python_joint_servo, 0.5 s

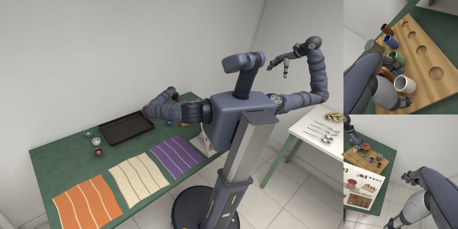R joints 107 87 -35 116 -58 115 -146, 260 -361 1322, -6 13 -99, 97 25 -3, 96, tips 15 -12 123, 21 106 124, 4 106 125, -13 107 122, -28 104 102. L joints 57 34 -66 81 87 -61 -43, 560 94 865, -1 0 -100, -20 98 0, 50, tips 14 -14 125, 24 -79 126, 6 -79 125, -10 -40 65, -21 -39 59. Torso joints 722. Base. Camera -630 534 1760, 77 -23 -59, -24 -97 7
right.servo_j([1.872, 1.522, -0.616, 2.030, -1.012, 2.015, -2.546])
right.gripper.move(0.096)
right.move_thumb(0.015, -0.012, 0.123)
right.move_index(0.021, 0.106, 0.124)
right.move_middle(0.004, 0.106, 0.125)
right.move_ring(-0.013, 0.107, 0.122)
right.move_little(-0.028, 0.104, 0.102)
left.servo_j([0.993, 0.587, -1.158, 1.415, 1.523, -1.061, -0.748])
left.gripper.move(0.050)
left.move_thumb(0.014, -0.014, 0.125)
left.move_index(0.024, -0.079, 0.126)
left.move_middle(0.006, -0.079, 0.125)
left.move_ring(-0.010, -0.040, 0.065)
left.move_little(-0.021, -0.039, 0.059)
torso.move(0.722)
base.move(0.000, 0.000, 0.000)

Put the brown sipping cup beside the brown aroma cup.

right.servo_j([1.874, 1.519, -0.615, 2.031, -1.011, 2.017, -2.542])
left.servo_j([1.062, 0.670, -1.156, 1.537, 1.543, -1.096, -0.624])
left.gripper.move(0.070)
left.move_thumb(0.015, -0.004, 0.125)
left.move_index(0.024, -0.089, 0.126)
left.move_middle(0.006, -0.089, 0.125)
left.move_ring(-0.010, -0.040, 0.066)
